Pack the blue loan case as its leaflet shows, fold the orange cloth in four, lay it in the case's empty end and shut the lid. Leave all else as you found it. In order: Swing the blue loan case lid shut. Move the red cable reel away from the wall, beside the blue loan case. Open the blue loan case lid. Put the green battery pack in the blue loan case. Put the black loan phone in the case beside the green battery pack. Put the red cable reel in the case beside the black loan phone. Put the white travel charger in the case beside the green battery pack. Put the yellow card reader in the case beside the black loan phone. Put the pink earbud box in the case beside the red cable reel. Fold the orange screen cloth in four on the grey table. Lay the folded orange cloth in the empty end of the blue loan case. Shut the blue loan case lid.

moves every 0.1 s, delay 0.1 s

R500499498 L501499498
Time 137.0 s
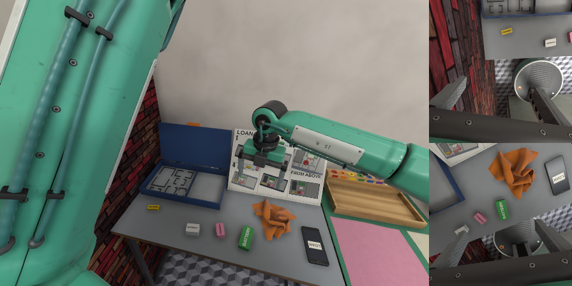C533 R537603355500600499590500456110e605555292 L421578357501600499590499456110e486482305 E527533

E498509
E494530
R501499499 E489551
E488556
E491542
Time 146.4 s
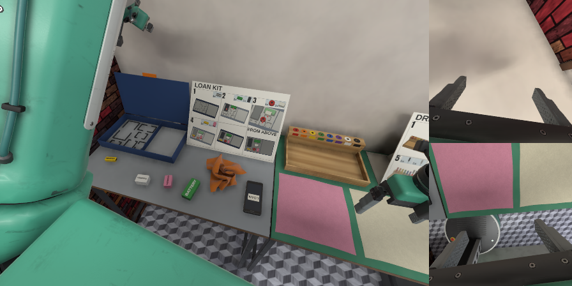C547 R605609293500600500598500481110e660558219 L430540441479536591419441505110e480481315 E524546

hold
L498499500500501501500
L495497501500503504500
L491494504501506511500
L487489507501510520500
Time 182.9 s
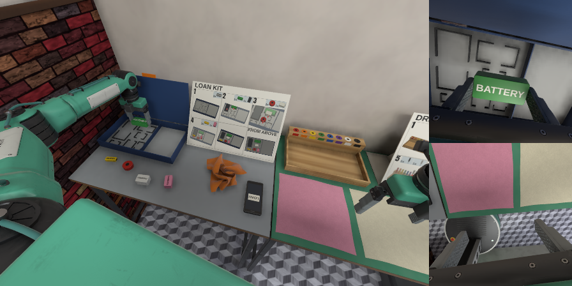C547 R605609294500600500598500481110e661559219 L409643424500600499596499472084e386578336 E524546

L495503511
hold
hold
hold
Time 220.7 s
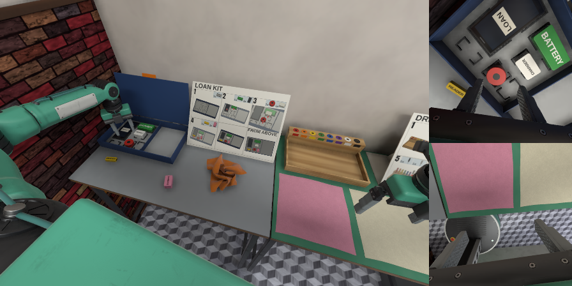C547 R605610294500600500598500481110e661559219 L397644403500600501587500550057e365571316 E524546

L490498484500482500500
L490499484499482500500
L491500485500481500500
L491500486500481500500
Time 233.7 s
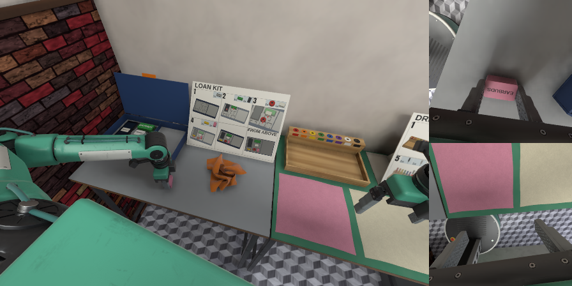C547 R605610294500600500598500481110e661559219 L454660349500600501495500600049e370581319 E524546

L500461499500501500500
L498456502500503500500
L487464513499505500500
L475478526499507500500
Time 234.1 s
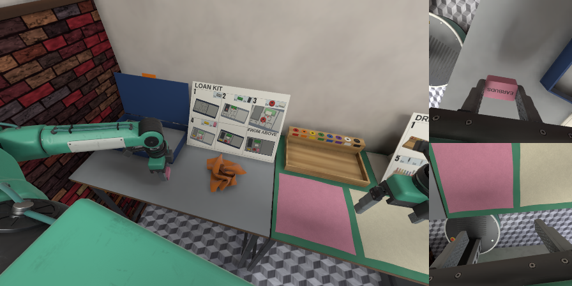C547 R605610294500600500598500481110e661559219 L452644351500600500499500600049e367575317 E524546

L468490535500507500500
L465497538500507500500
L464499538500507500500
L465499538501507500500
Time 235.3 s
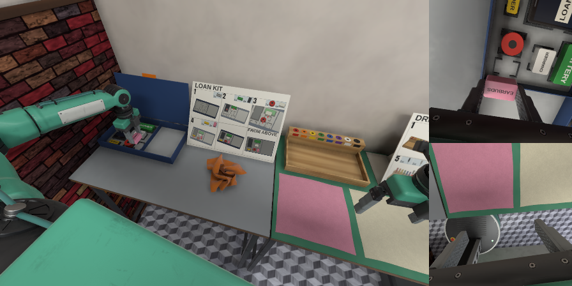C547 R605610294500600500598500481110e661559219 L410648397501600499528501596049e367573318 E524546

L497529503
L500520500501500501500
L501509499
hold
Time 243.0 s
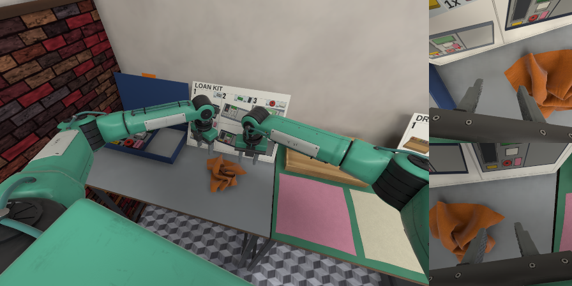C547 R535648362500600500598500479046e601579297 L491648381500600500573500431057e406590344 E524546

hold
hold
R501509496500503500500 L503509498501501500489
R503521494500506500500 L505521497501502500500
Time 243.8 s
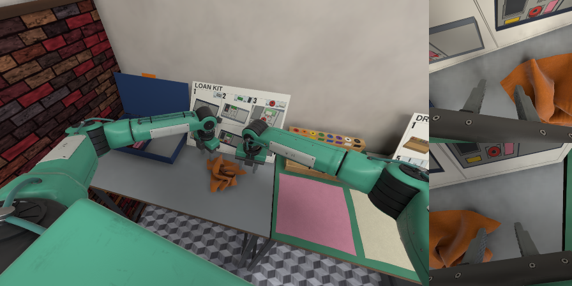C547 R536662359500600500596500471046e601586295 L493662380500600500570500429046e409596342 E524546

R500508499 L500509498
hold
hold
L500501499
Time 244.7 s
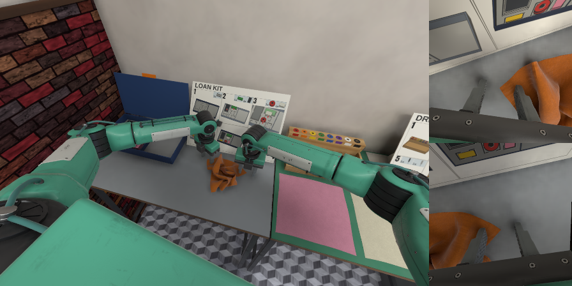C547 R536665360500600500596500471046e600588295 L494664380501600500570499429046e409597342 E524546

hold
R501501499
R501502499
R501502498
hold
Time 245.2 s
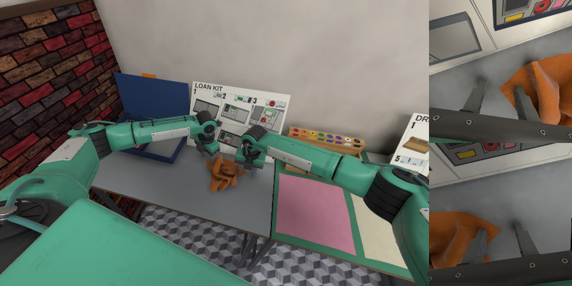C547 R536665360500600500596500471046e600588295 L494664380501600500570500429046e409597343 E524546

hold
R501502499500500500460 L500501499500500501460
R501502499500500500460 L500501499500500501460
R501502498500500499460 L500501499500500501466
R501502498500500499479
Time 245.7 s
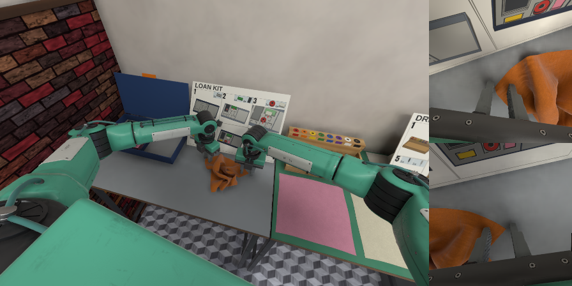C547 R536665360499600500596501471021e601588295 L494664380500600500570500429012e410597343 E524546

hold
hold
hold
hold
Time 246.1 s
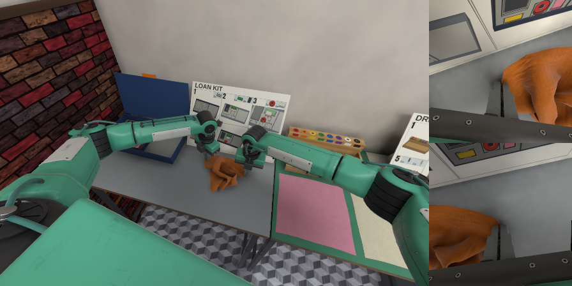C547 R536665360500600500596500471002e600588295 L494664380500600500570500429002e410597343 E524546

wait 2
R502491500500496500500 L499489497500502500500
R503478502500491500500 L498477496500505500500e495488504
R503463504500487500500 L497463494501507500500
R504456504500485500500 L496456494500508500500
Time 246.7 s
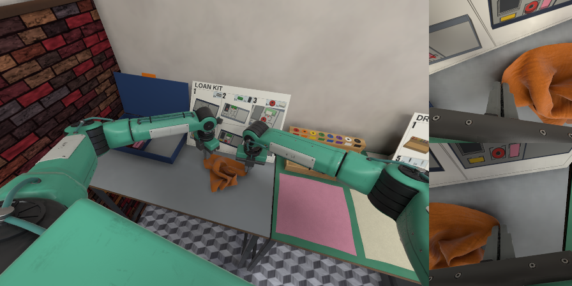C547 R537657361500600500598500482002e602583296 L493655379500600500566500425002e407593343 E524546

R504452505500485500500 L498451496500509500500
R505452506499486500500 L499452499500508500500
R505453508499489500500 L501452503500506500500
R504453509500492500500 L501452506500505500500
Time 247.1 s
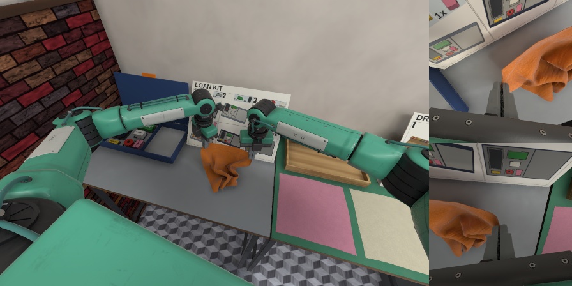C547 R539639364500600500600500500002e604575297 L492638379501600500558500418002e405587345 E524546

R504453509500493499500 L502452508500504500500e507479509
R505453509500494499500 L503454509500504501500
R505453509500494500500 L503453510500503501500
R504453509501494500500 L503454510500503500500
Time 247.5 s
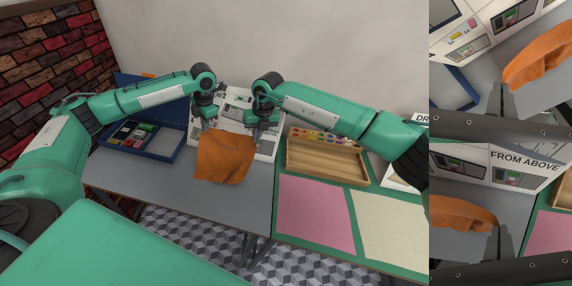C547 R541619368500600500599500510002e603564299 L493618382500600500553500415002e407579348 E524546

R504455509500495500500 L503455510500503500500e510478508
R504458508500495500500 L502458509500503500500e509470508
R503467506500496500500 L502466507500503500500e506469506
R503475504501497500500 L502474504e504474504
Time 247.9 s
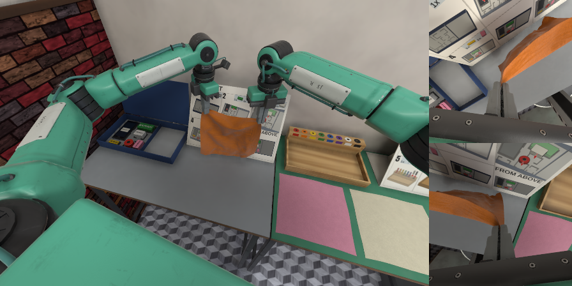C547 R542600373500600500598500518002e600552300 L494599387500600500549500413002e411565351 E524546

R502486501 L502486501e503487502
L501495500e502495501
Le503501501
hold
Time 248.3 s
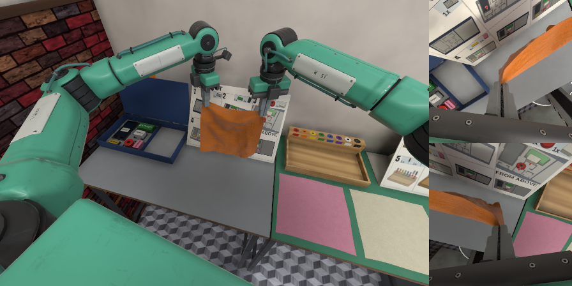C547 R542596374500600500598500520002e600550300 L494595388500600500548500412002e411561352 E524546

hold
L500499498
hold
hold
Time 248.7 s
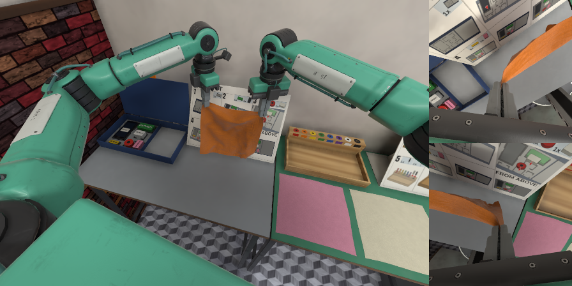C547 R542597374500600500598500520002e600550300 L494596388500600500548500412002e411562352 E524546

R497505488 L498504488
R494511477 L494510477
R492518468 L491518469
R491523464 L490523465500501500500
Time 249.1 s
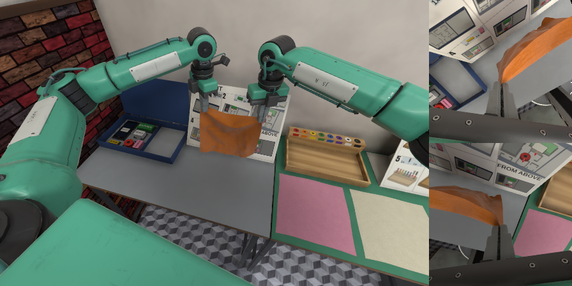C547 R541600368500600501598499519002e603552299 L492599382500600500548500412002e408563350 E524546

R491529464 L490529464
R491532467 L491532466
R491535468 L491534467e484511490
R491535468 L491534468e485510490
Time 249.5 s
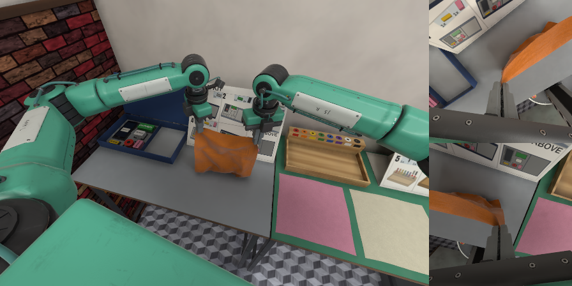C547 R536615352500600501598499519002e610561295 L487614366500600500548500412002e398570345 E524546

R491534467499499500500 L491533467e486511490
R491533466 L491533466
R491533466 L491533466
R491532466 L491532467
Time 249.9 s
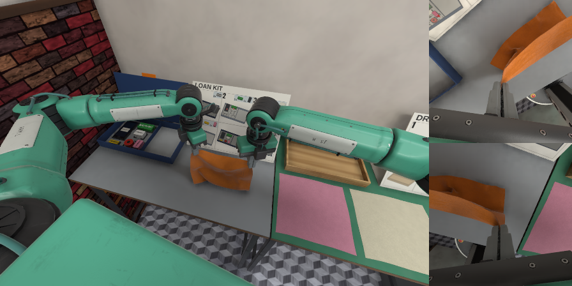C547 R533628340501600500598499520002e613567294 L484626354500600500548500412002e393573342 E524546

R491532467 L491532467
R491531468e502524494 L491530468
R493526473 L492525473
R496519480 L495518481
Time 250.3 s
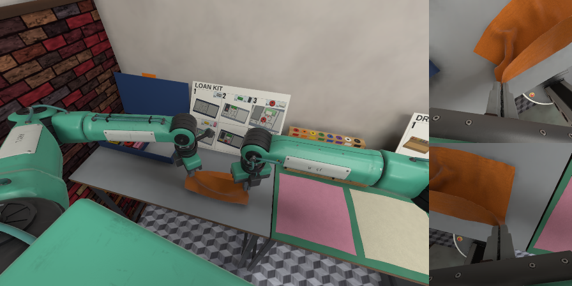C547 R528643325500600500598500520002e614578291 L480641340500600500548500412002e387579336 E524546

R500506497 L500506496
R504496512 L505496511
R508493523 L508493523
R509495527 L509495528
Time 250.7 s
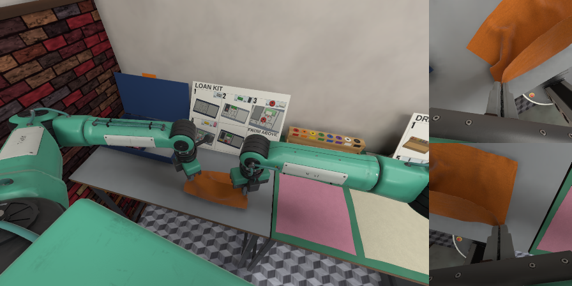C547 R529643329500600500598500520002e614578291 L481642344500600500547500412002e389580337 E524546

R508496526 L508497526
R507498520 L507498520
R504499510 L504498510
hold
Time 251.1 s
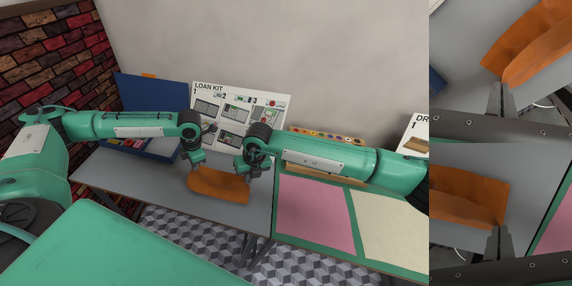C547 R532643338500600500598500520002e612577292 L483642352500600500548500412002e392580339 E524546

R500498499
hold
hold
R499508501500501500500 L499508502
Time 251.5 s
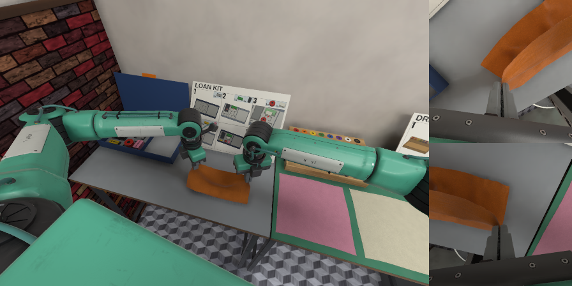C547 R532643338500600500598500520002e612577292 L483642352500600500547500412002e392580339 E524546

R497517504 L497516506e501502500
R496525507500501500500 L496524509500501500500
R497529508 L497528510
R500530507 L499531508501501500500
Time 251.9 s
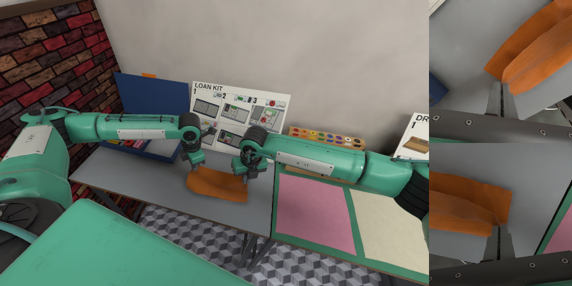C547 R531651340501600499598500519002e610580293 L482650356500600499547499412002e392581339 E524546

R502527505 L501528506
R503522503 L502522503
R502516502 L502516501500500500500
R501508500 L501507501
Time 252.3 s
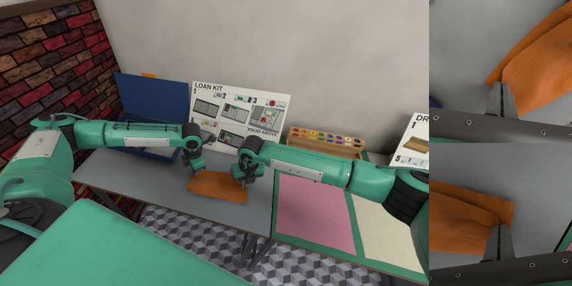C547 R531662343500600500598500519002e607586293 L482661358500600500546500411002e394586338 E524546

hold
R500499499 L500499499
hold
R500499499500501500520 L500499498500500500520
hold
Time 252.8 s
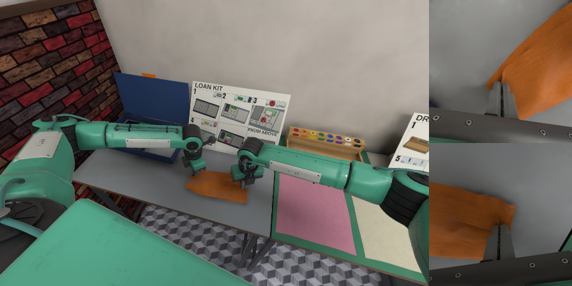C547 R531663343500600500598500519002e606587293 L482662359500600500546500411002e394587338 E524546

hold
hold
R502497499 L500497500
R505488499 L496490503
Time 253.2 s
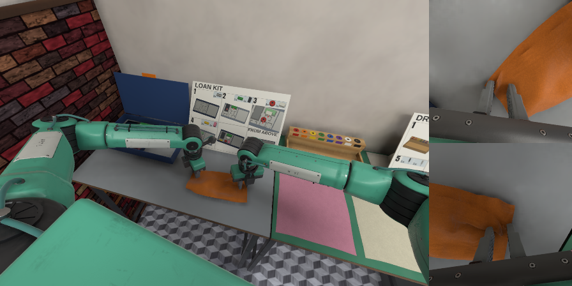C547 R531663343500600500598500518022e607587293 L482662359500600500546500411022e394587338 E524546

R510478499 L492483505500498500500
R515468493 L492483503500491500500
R519461485 L495486499500485500500
R523459480 L496487496500483500500
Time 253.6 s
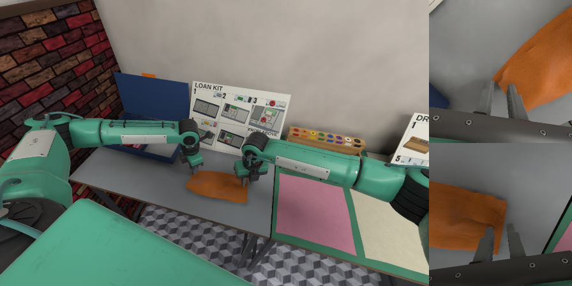C547 R535655342501600500598500518022e611582292 L480657360500600500551500414022e392584337 E524546

R526461477 L496487496500482500500
R530466475500503500500 L496488495500482500500e496494499
R534471473500507500500 L496489494500482501500
R538475472500509500500 L496491493500483500500
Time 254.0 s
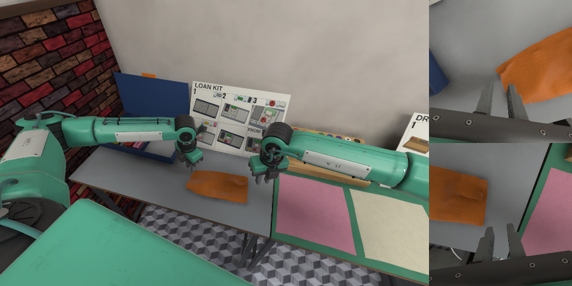C547 R548638332500600501599499515022e628572282 L477652359501600500574499433022e388582336 E524546

R540479472499509501500 L496493492500483500500
R540480472499509500500 L495494488499483498500
R540480471500509500500 L495496484499483497500
R539480471500509500500 L494499482498483496500
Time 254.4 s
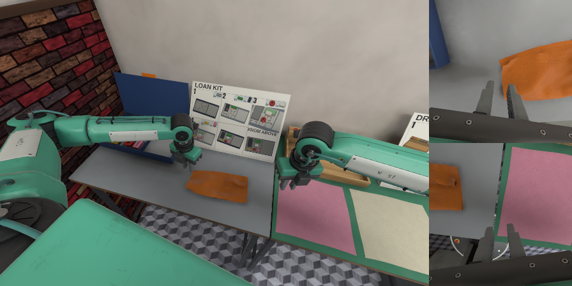C547 R564629321500600500600500501022e642567266 L475649355502600499589498454022e384581333 E524546

R540480471500509500500 L495500482498485496500
R540480472499508500500 L497500489499491498500
R540480472499508500500 L499500496
R540480472500509500500
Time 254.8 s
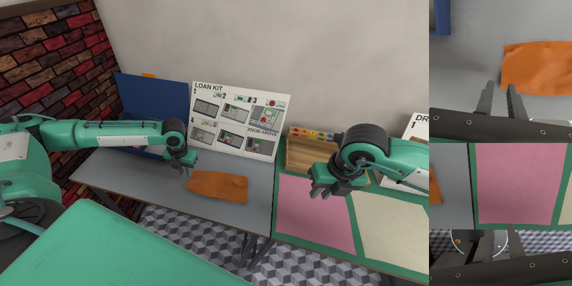C547 R581620309500600500599500489022e654562247 L474649350507600498595493470022e381580331 E524546

R539480472500509500500 L500500499500500500500
R536481473499508500500
R532483476499507500500
R526487481500506499500
